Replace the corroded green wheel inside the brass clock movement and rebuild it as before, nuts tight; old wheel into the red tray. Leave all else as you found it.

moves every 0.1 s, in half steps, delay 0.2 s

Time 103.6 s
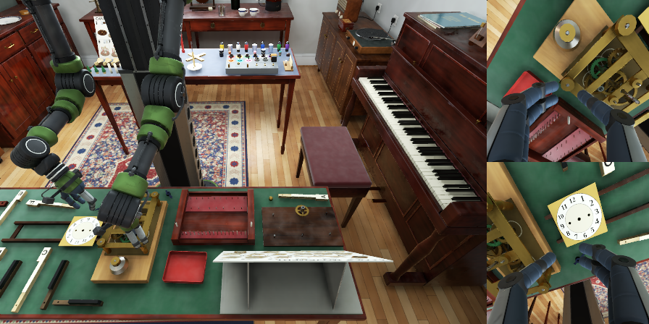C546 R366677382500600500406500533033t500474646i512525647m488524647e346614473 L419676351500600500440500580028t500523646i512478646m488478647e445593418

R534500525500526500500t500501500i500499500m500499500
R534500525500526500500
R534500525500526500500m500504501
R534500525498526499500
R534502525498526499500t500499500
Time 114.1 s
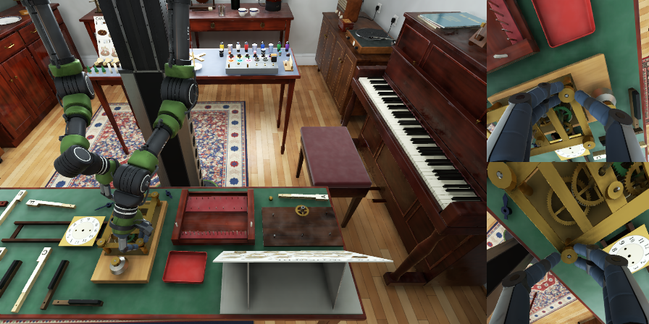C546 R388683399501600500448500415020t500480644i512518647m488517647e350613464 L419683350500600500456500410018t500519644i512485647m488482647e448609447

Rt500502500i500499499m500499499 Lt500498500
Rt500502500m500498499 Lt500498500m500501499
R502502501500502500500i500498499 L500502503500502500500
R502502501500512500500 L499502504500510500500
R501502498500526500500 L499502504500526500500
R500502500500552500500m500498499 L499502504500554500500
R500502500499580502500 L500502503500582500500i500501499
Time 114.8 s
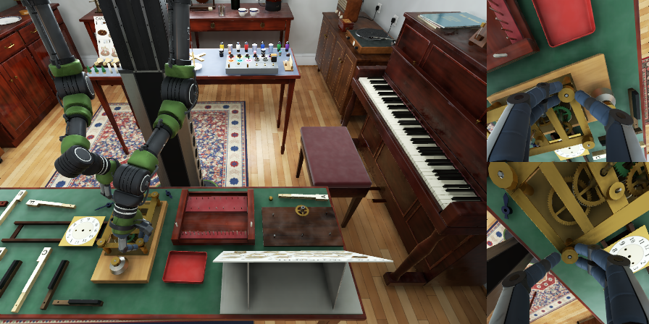C546 R388683399500600500447500415021t500481644i512519647m488518646e350613464 L418683350500600500455500411019t500519644i512484646m488482646e448609448

R500502500500608500500 L500500503500610500500
R502502501500626500500i500501500m500498499 L498500503499630502500
R502500501498638499500m500499500 L499500502499642502500t500498499
R502500501498642499500 L497498500500648503500
R500500500498644499500m500500501 L498498499500648503500t500497499i500501500
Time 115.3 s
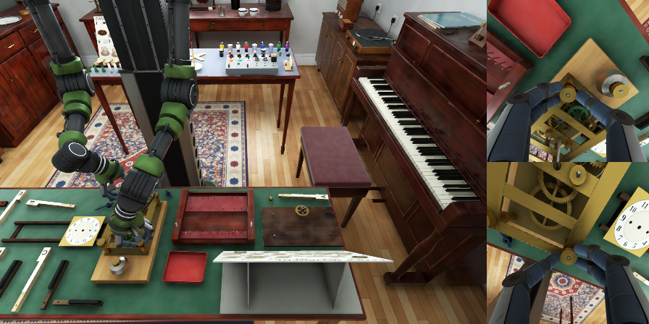C546 R388684398499600500410500456020t500480644i512518646m488517646e347614472 L418683351502600501414502448020t500520645i512484646m488482646e449608442

R500500500498642499500 L499498502500648503500
R500500500498636499500 L500498503500640503500
R502500501497626498500 L499498504502632501500i500501500
R503500500495600496500t500499501i500495500m500495500 L499498504503604502500t500503502i500499501m500503501
R503500500495564496500 L499498504502566501500
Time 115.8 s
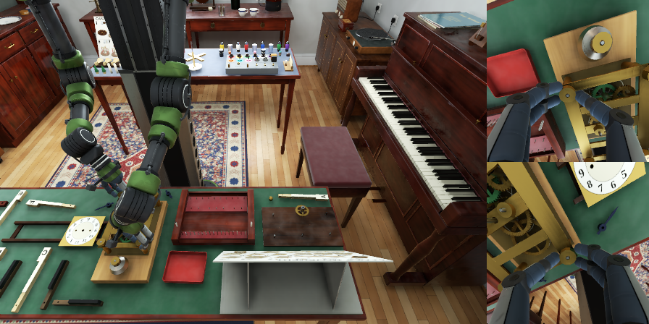C546 R388684398498600501413498549021t500479645i512518646m488517647e342614486 L418683351501600499411501545019t500519644i512484646m488482646e447597423

Rm500495500 L500500503t500503501i500499500m500504501
R502500501498510499500t500499500i500495500m500500499 L500502503500510500500t500498499i500503499m500501499
R503500502500482500500t500503499i500498499m500496498 L500502500500482500500t500493498i500506498m500503498
R503502502502446501500t500507498i500496498m500493498 L500502500500444500500t500490497i500509497m500506497
R503502502500412500500t500510497i500493497m500491497 L500502500500410500500
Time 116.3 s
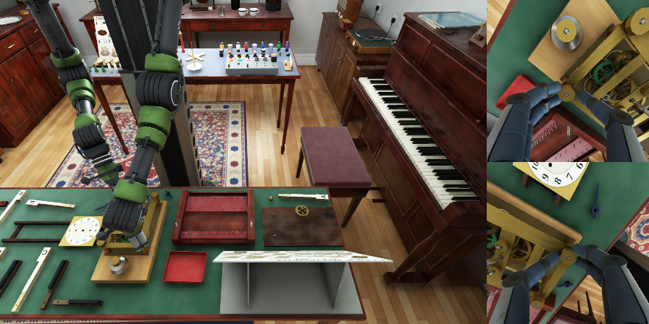C546 R388683398500600500443500582020t500478646i512515647m488516647e339613489 L418683351500600499440500580022t500522645i512482647m488483647e444589413

R502500501500386500500 L499502502500382500500t500492498i500508498m500507498
R503500502498368499500t500508497m500492497 L499500502500366500500t500492497i500506498
R504500501500360497500t500506499i500496499m500495499 L499500502499356502500
R503500502500356497500 L499500502499352502500
R503500502500354497500 L499500502499352502500
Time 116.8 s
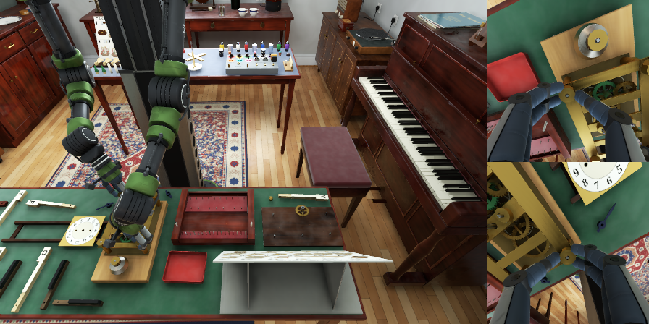C546 R388684398499600500408498540015t500481645i512513646m488513646e342614485 L418683351501600500406501534016t500518645i512486646m488484646e448599425

R502500504500354497500t500506498i500495498m500494498 L502500501498352503500
R502500504501362498500 L502500501498358503500
R502500504503370500500i500493497m500493497 L502500501496366502500
R502500504503400500500t500507497m500492497 L500500500496398502500
R502500504503438500500 L498500499496438499500i500504499
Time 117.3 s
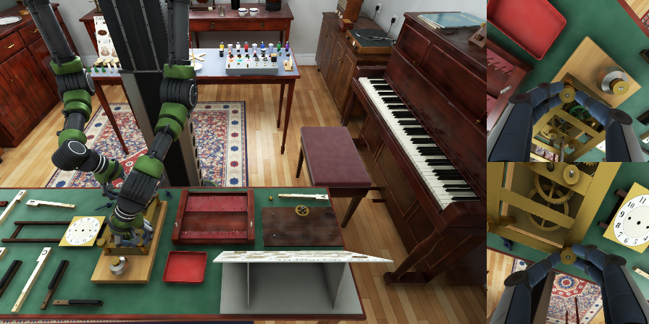C546 R388683398500600499416499445015t500482645i512514647m488514647e347614471 L418683351501600501421502438016t500518644i512486646m488484646e449608443

R502502504500496500500t500503499i500496499m500496499 L499500502497496500500t500496499i500502499m500503499
R502502501500550500500t500499500i500499500m500499500 L499500502498552499500t500501500i500501500m500501500
R502502501500592500500t500498500i500501500m500501500 L500500503498594499500t500502500i500499500m500499500
R502502501500620500500t500496501i500503500m500502500 L500500503500622500500t500502500i500499500m500498500
R500502503500636500500t500496500i500504499m500503499 L499500502499638502500
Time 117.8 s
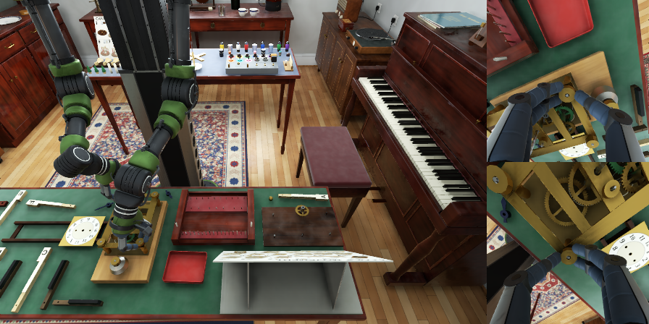C546 R388683399500600500440500420016t500482645i512515647m488515647e349614465 L418683350500600501447501415017t500519645i512485646m488484646e449609447

R500500503500644500500i500503500 L497500500499646502500
R502500501498648499500t500500499i500502500 L497500500499648504500
R502500501498648499500t500501500i500503500m500503500 L497500500500648503500
R500500500497644498500 L499498502500646503500
R500500500497636498500 L499498502500638503500t500499500
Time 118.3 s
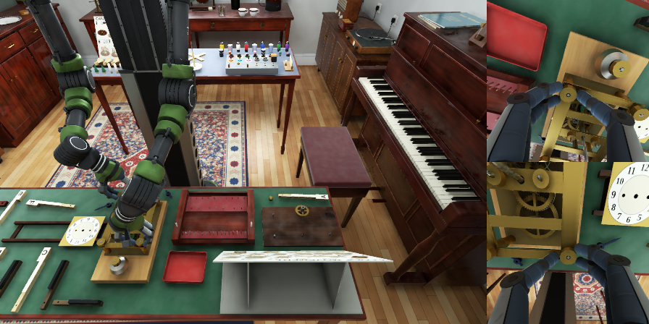C546 R388684398499600500400499495024t500477645i512518646m488519647e345614479 L418684351502600500401502490021t500521645i512484646m488482646e449604435

R501498498497626498500t500500501i500499500m500498500 L499498504502628501500t500500501i500501500m500501500
R504498498495594496500t500499500i500496500m500495500 L499498504502598501500t500497501i500504500m500504500
R504498498495556496500t500499500
Ri500496500m500495500 Lt500495500i500500499m500505500
R503500502498506499500i500496500m500495500 L500500503502506501500t500499500i500502499m500501500
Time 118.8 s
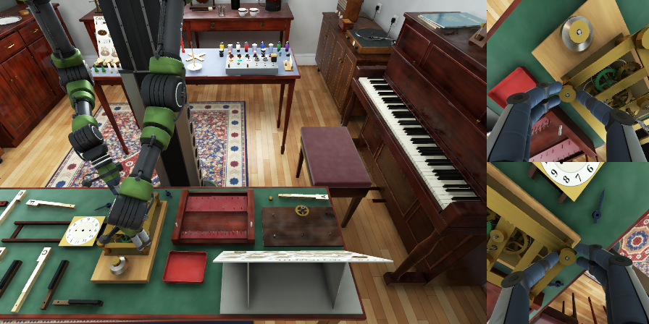C546 R388684398499600501434498576025t500477646i512520646m488519647e340613488 L418683351500600499431501573021t500521645i512483647m488483646e445591416

R502502504500476500500i500495500m500499499 L499500502500474500500t500496498i500506498m500503499
R502502504500440500500t500502500i500499500m500497499 L500502500500438500500t500494497i500509497m500506497
R502502501500406500500t500506499i500497499m500495498 L500502500500404500500
R502502501500382500500t500509497i500495497m500493497 L500502500500378500500
R504500501498368499500m500494498 L497500500500364500500i500506498
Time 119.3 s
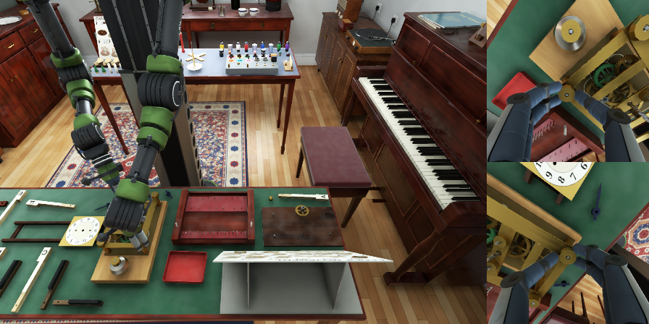C546 R388683398499600500434499575021t500477645i512516647m488515647e340613488 L418683351500600500431500572017t500518645i512483647m488484647e445591415

R504500501500358497500t500507498i500495499m500495499 L497500500499356502500m500504499
R503498500500354497500t500506499 L500500500499352502500t500493498i500506499
R502498501500354497500t500504499i500496499 L500500500499352502500
R502500501500356497500t500504499i500494498m500494498 L500500500498354503500m500505498
R502500504501364498500t500506498m500493498 L500500500498360503500
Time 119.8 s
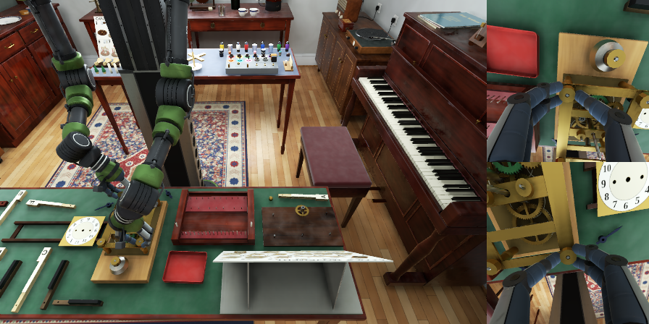C546 R388684399499600500400499497016t500481644i512515646m488514646e345614479 L418683351502600500400502490016t500518645i512484646m488485646e449604434

R502500504503374500500t500507497i500493497m500493497 L500500500496370502500t500492498
R502500504503406500500 L498500499496404502500t500491497i500507497m500506498
R502500504502448501500t500506498i500494498m500494498 L500500500496448502500t500494498i500505498m500504499
R503500502502506501500t500502499i500497499m500497499 L499500502499508502500t500498499i500502499m500502499
R503500502499558502500t500499500i500501500m500500501 L500500503500560500500t500501500i500501500m500500499
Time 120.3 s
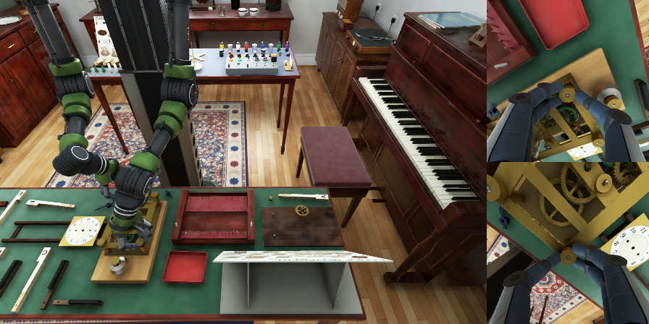C546 R388683399501600499440500420015t500482644i512515646m488514646e349614465 L418683351501600501447501415016t500518645i512484647m488486646e448609447

R502500501500600500500t500497501i500502500m500501500 L500502503500600500500t500503500i500499500m500498500
R502502501500624500500t500496501i500503500m500502500 L499502502500626500500t500503500i500497500m500497500
R500502503500638500500t500497500i500502500 L499500502499640502500t500502500i500497500
R502502501500644500500m500500499 L497498500499648504500t500501500
R500500500500648500500t500502500 L497498500499650504500
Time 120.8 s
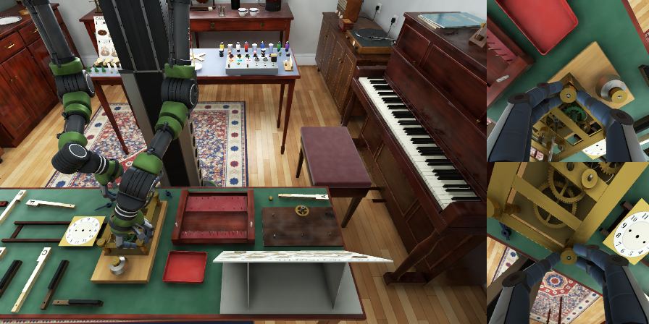C546 R388683398500600500417500444020t500480645i512517647m488517647e348614470 L419683351502600501421502438021t500521645i512483647m488484646e449608444

R500500500498648499500 L497498500500650503500i500498500m500498500
R500500500498644499500t500502500 L499498502500644503500t500499500
R500500500496636499500i500502500m500503500 L499498502502636501500m500497500
R500500500496622499500t500499500i500497500m500497500 L499498504502624501500t500497501i500504500m500502501
R503500500494586498500i500495500m500495500 L499498504502590501500t500496501i500506500m500504501
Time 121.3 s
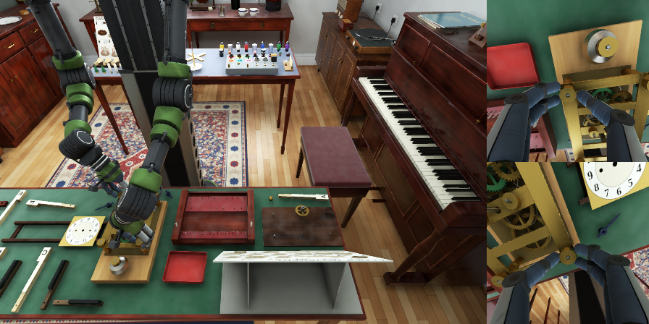C546 R388684398498600502408498539021t500479645i512518647m488517646e343614484 L418683351501600499406501534024t500522645i512480647m488481646e448599426

R504498498495548496500i500495500m500495500 Lt500495500
Rt500499501i500495500m500498500 Lt500494500i500506500m500506500
R502500501498502499500t500501500i500498499m500498499 L500502503500500500500t500497499i500502499m500502499
R503502502500468500500t500505499i500496498m500495498 L500502500500466500500t500495498i500506498m500505498
R503502502500432500500t500509497i500493497m500492497 L500502500500430500500t500491496i500508496m500508496
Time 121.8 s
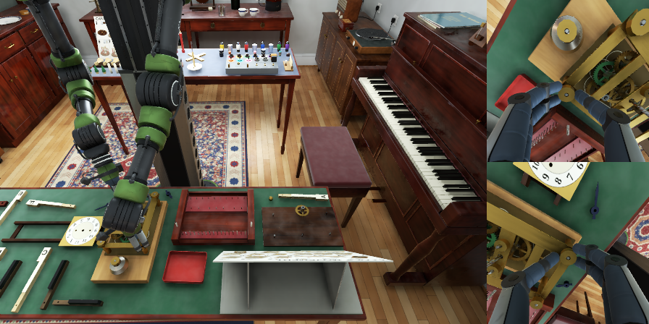C546 R388683398500600500443500582020t500478645i512516647m488516647e339613488 L418683351500600500440500580018t500518646i512483647m488483648e444589413

R503502502500400500500t500507498i500494498 L500502500500398500500i500508497
R503500502498378499500t500505498m500495498 L500500500500376500500t500494498i500506498m500506498
R503500502498364499500m500496499 L500500500499362502500t500492497
R503500502500358497500 L500500500499354502500t500491497i500506498m500506498
R504500501500354497500 L500500500499352502500t500490496i500507498m500507498
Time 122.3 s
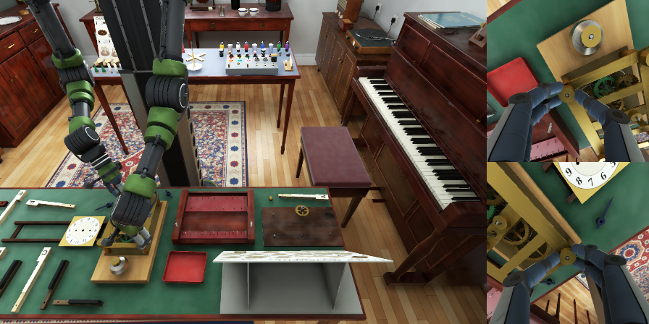C546 R388684398499600501413499549016t500481645i512514646m488513646e342613486 L418683351501600500411501545015t500517645i512485646m488485646e447597423

R503500502501354498500 L500500500499352502500
R503500502501358498500 L500500500498354503500
R503500502501366498500t500506499i500493498m500495499 L502500501496362502500
R502500504503378500500t500505499i500495498m500496499 L502500501496376502500t500493497i500505498m500505498
R502500504503414500500t500501500i500498500m500499500 L500500500496414502500t500497499i500502499m500502499
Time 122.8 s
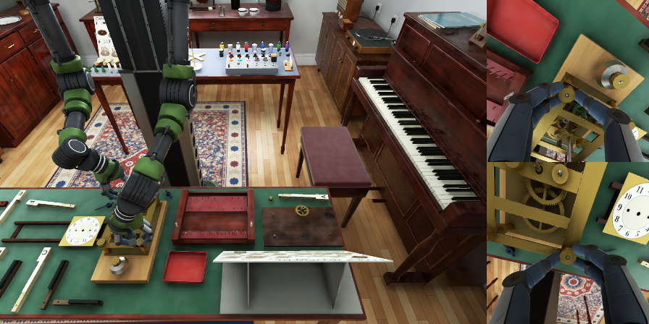C546 R388684398499600499411499455016t500481644i512514646m488513646e347614473 L418683351501600501414502448015t500517645i512485647m488485646e449607441

Rt500499500i500501500m500501500 L500500500497452500500t500501500i500499500m500499500
Rt500497500i500502500m500502500 Lt500502500i500498500m500498500
Lt500503500i500497500m500497500
R502502501 Lt500503500i500497500m500497500
Rt500501500m500500499 Lt500502500i500497500
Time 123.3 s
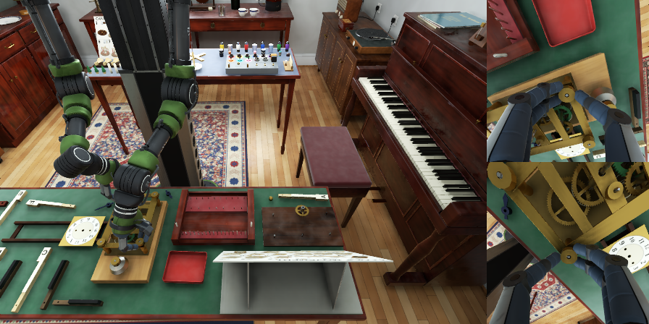C546 R388683399501600500447501415018t500481645i512517647m488515647e350613464 L418683350500600500455500411017t500518645i512484647m488484647e448609448

Rt500502500 Li500497500m500498500
Ri500499499
R502502501499520502500m500499499 L500502503500520500500
R502502501499556502500 L499502504500556500500
R500502500500590500500 L500502503500592500500
R500500500498618499500 L500500503500620500500
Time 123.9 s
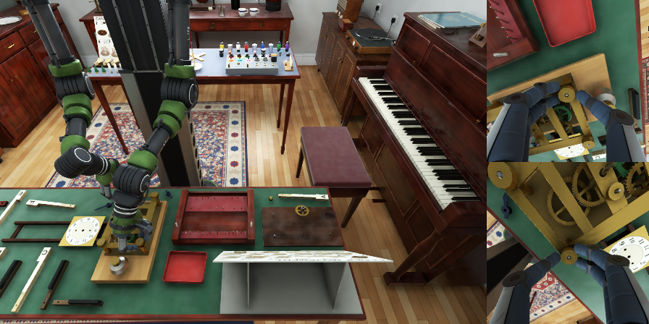C546 R388683399500600500447500415019t500481645i512517646m488517646e350613464 L418683350500600500455500411025t500521645i512479647m488480647e448609447

R500500500498632499500 L499500502499638502500
R502500501498640499500 L497498500498646503500
R502500501498644499500t500501499m500498499 L497498500498650503500
R502500501500644497500m500498500 L498498499499650504500
R500500500498642499500m500499500 L499498502500646503500
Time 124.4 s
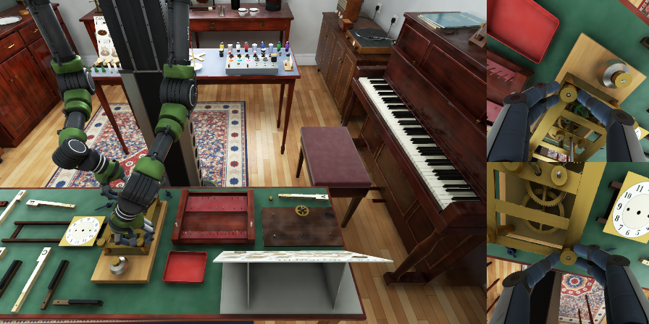C546 R388683398499600500403499475020t500480645i512517646m488517646e346614475 L418684351502600501405502468025t500522645i512479647m488480647e449606439

R500500500498634499500 L499498502502638501500
R500500500497626498500t500498501i500500501m500501501 L500498503502630501500i500501500m500501500
R503500500495598496500t500497501i500496500 L498498503502600501500t500495500i500505500m500505500
R503500500495560496500 L498498503502562501500
Ri500495500 Li500505500m500505500
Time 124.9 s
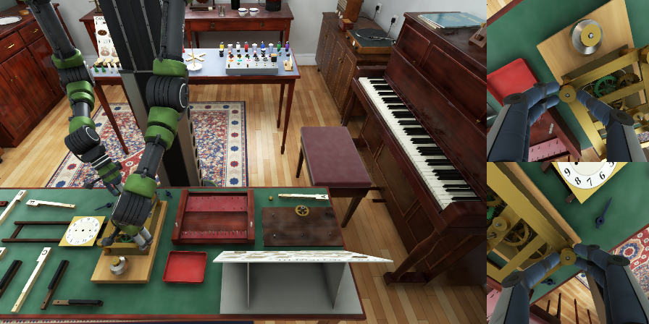C546 R388683398498600501419498558020t500480644i512517646m488516646e341613487 L418683351501600499416501554025t500522645i512479647m488480647e446594419

R503500502498508499500t500501500i500499500m500497499 Lt500499500i500501500m500501500
R503502502500478500500t500505498i500496498m500494498 L502502501500478500500t500497498i500504498m500504498
R503502502502442501500t500509497i500494497m500492497 L500502500500440500500t500493497i500507497m500506497
R503502502500410500500t500509497i500493497m500492497 L500502500500406500500t500491497i500509497m500508497
R503500502500384500500t500507498 L500500500500380500500i500507498
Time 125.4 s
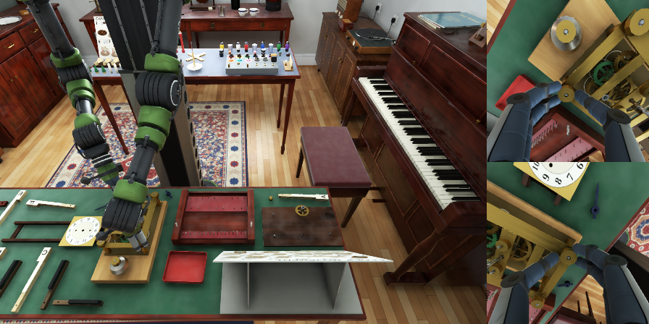C546 R388683398500600500441500581020t500479645i512515647m488517647e339613489 L418683351500600500439500579019t500518645i512482647m488483647e444589413

R503500502498368499500t500504499i500496498m500497499 L500500500499366502500
R504500501500358497500i500496499 L500500500499356502500t500491497m500506498
R503500500500356497500m500499500 L502500501499352502500
R503500500500354497500i500495499 L502500501499352502500
R502500501500356497500i500494498 L502500501499354502500
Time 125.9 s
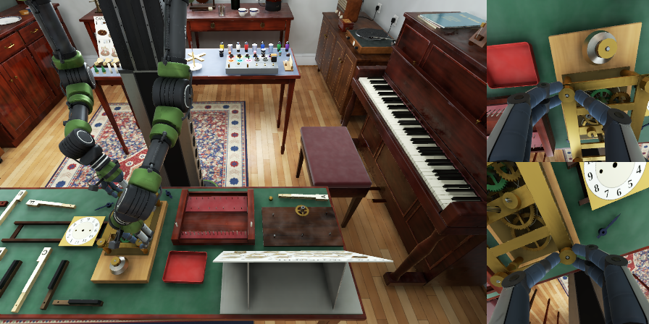C546 R388684399499600500402499519016t500481644i512515646m488513645e343614482 L418683351501600500401501513017t500518645i512484646m488484646e448602430

R502500501501362498500t500505499i500493498m500497499 L502500501498360503500
R502500501503372500500t500506498i500492497m500496498 L502500501496368502500
R502500501502402501500 L500500500496400502500
Ri500493498m500496499 L500500500497442500500t500492497i500505498m500505498
R503500502500502500500t500502499i500497499m500498499 L500500503498502499500t500497499i500502499m500502499
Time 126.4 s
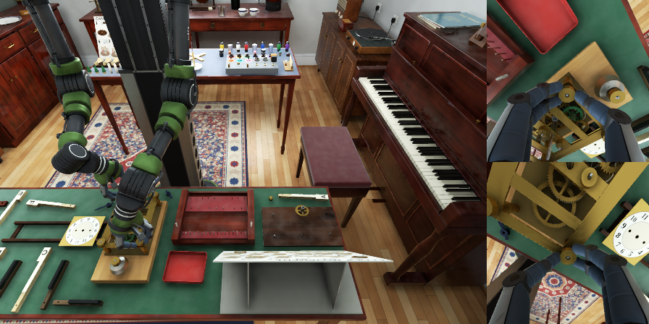C546 R388684398501600499429500430015t500481644i512515646m488514646e348614468 L418683350500600501435501424017t500518645i512484646m488485646e449609445

R502500501500554500500t500499500i500501500m500500501 L500502503498556499500t500501500i500500499m500500499
R502500501499596502500t500498500i500502500m500501500 L499502504498598499500t500502500i500499500m500499500
R502500501499622502500t500498501m500501500 L500502503500624500500t500503500i500498500m500497500
R502502501500636500500t500499500 L499500502499638502500
R502502501500642500500 L497498500499646502500
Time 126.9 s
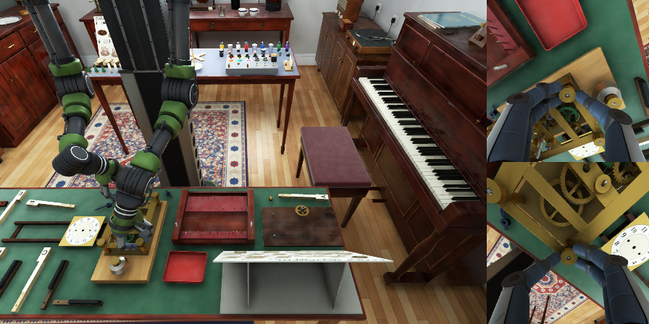C546 R388683398500600500429500430018t500480644i512516646m488516647e349614467 L418683351501600500434501425019t500520645i512483646m488484646e449609446

R500502500500646497500t500501500m500498499 L497498500500650503500
R500500500498646499500t500502500 L497498500500650503500
R500500500498642499500 L499498502500646503500i500498500m500499500
R500500500497634500500 L500498503500636503500m500498500
R502500501496622499500t500498501i500498500m500501500 L500498503502626501500t500498500i500502500m500501500
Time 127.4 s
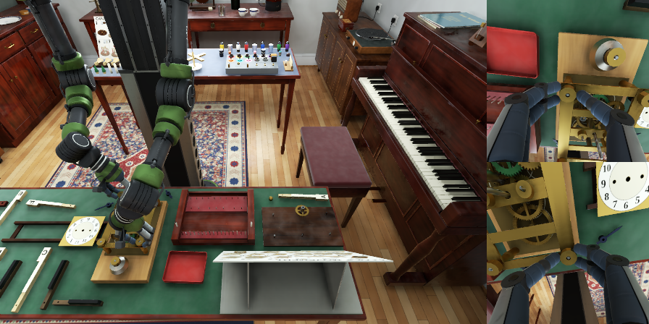C546 R388684398499600501402499518020t500480644i512517646m488517646e344614482 L418683351501600500401501513023t500522645i512481646m488481646e449602430

R503500500495590496500t500497501i500495500 L499498504502594501500t500496500i500505500m500504500
R503498500495552496500 Lm500504500
R503500500t500499500i500499500 Lt500496500i500505500m500504500
R503500502498504499500t500504499i500498499m500498500 L500502503501504498500t500496500i500499500m500499500
R503502502500472500500t500508498i500495498m500495499 L500502500500470500500t500501500i500501499m500501500
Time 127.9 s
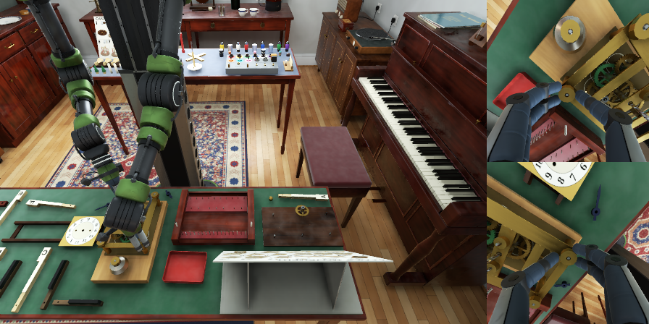C546 R388683398500600500440499580022t500478645i512516647m488518646e339613488 L418683351500600499438500578019t500519645i512483647m488483646e444590414

R503502502502436501500t500510497i500492497m500492498 L500502500500434500500t500497499i500505498m500503499
R503502502500404500500t500506498i500494497m500494498 L501502498500400500500t500494497i500508497m500507498
R503500502500380500500t500505499i500494498m500496499 L500502500500378500500t500491497i500508498m500508498
R503500502498366499500 L500500500499362502500t500491497
R503500502500358497500m500498500 L499500502499354502500i500505499
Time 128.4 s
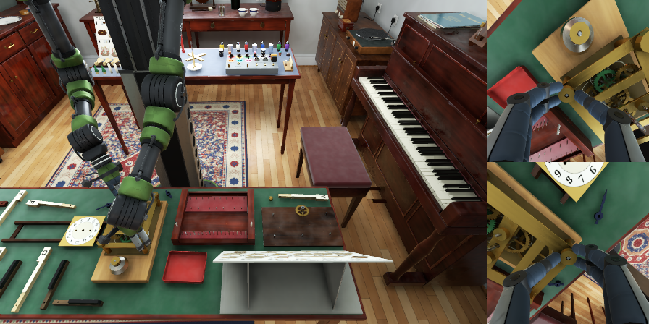C546 R388683398499600501424499564017t500481644i512515646m488515646e341613487 L418683351501600500421501561016t500518645i512485646m488483646e446594419

R502500501500354497500m500499500 L502500501499352502500
R502500501500354497500 L502500501499352502500m500505498
R502500501500356497500 L502500501498354503500
R500500503501364498500t500506498i500493498m500498499 L502500501496360502500
R500500503503376500500t500507498m500497499 L500500500496372502500
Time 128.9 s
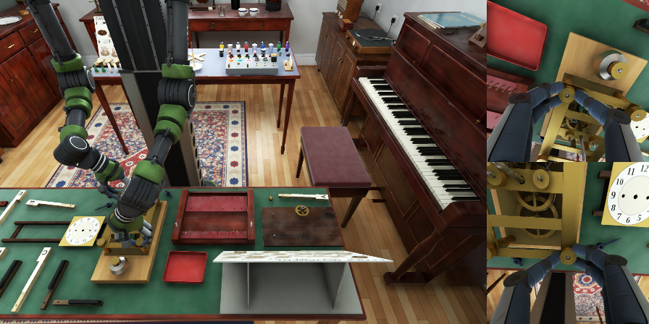C546 R388683398499600499403499475016t500481645i512515646m488514646e346614476 L418683351502600501405502469015t500517645i512485646m488485646e449606438

R500500503502410501500t500508497i500492497m500496498 L499500502496410502500
R502500501502454501500t500506498i500494498m500497499 L499500502497454500500t500493498i500504499m500504499
R502500501502514501500t500502499i500498499m500499499 L500502503498514499500t500497499i500502499m500502499
R502500501500564500500t500499500i500501500m500501500 L500502503498564499500t500501500i500499500m500499500
R502500501500602500500t500497500i500502500m500502500 L499502504498604499500t500502500i500498500m500498500
